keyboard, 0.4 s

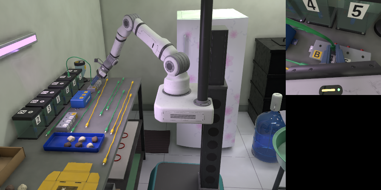R -402 667 1758, -71 69 -16, -22 0 98, 11. Base. Camera 1518, -2 41 91, 100 5 0

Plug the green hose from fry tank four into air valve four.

> z15
